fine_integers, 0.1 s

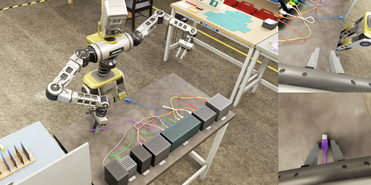R 334 -327 16, -6 -30 -95, -98 20 -1, 33. L 278 458 227, 13 -70 -71, -98 -17 -1, 29. Base. Camera 1287 -929 1289, -54 54 -65, 66 75 8
33435,-32723,1607,18278,-22386,2928,3276,27810,45800,22720,19286,-16245,8087,2879,0,0,0

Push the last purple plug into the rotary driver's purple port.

33431,-32722,1708,18276,-22397,2933,0,27828,45821,22737,19286,-16245,8088,2879,12,-5,3
